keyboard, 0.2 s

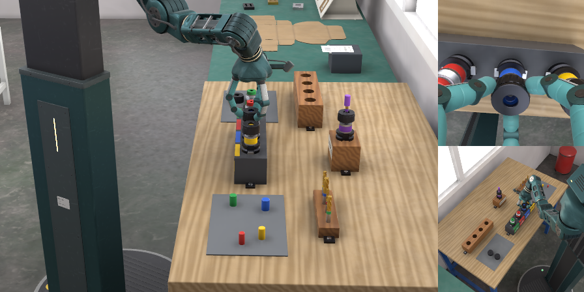R 76 707 1713, -1 100 0, -46 0 -89, 37, tips 0 -27 151, 23 13 151, -23 13 151. Base. Camera 849, 0 42 91, 100 1 0

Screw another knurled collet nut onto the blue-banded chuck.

> e17 x16 thumb 0 3 -2 index -6 -3 -4 middle 6 -3 -4
